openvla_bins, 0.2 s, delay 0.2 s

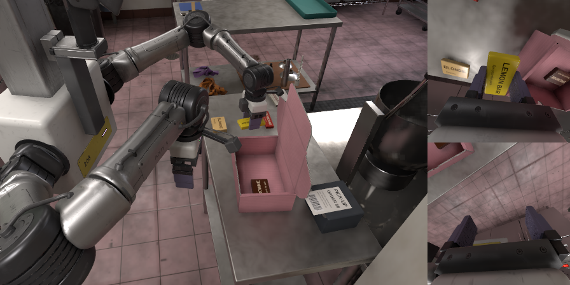R -55 51 680, 0 72 69, -14 68 -72, 94. L 132 -75 1053, -3 73 68, 28 66 -70, 45. Base. Camera 778, 0 -73 -69

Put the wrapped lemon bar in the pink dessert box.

128 128 128 128 128 128 255 130 140 109 128 85 87 116 128 128 128
